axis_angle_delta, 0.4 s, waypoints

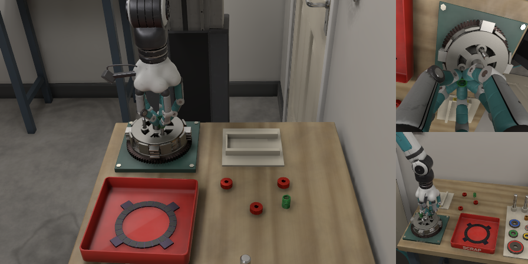R 503 5 957, 0 0 -100, -75 66 0, 11, tips 0 -14 146, 14 -4 146, 8 11 147, -8 11 146, -13 -5 146. Base. Camera 1372 173 1562, -80 -8 -59, -7 100 -5

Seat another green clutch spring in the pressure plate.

position: 0.0 0.0 -2.0; rotation: 0.01 -0.99 -0.17 0.1; gripper: 0.0; thumb: 0.0 0.3 -0.1; index: -0.4 0.1 -0.2; middle: -0.2 -0.4 -0.2; ring: 0.2 -0.3 -0.2; little: 0.4 0.1 -0.2
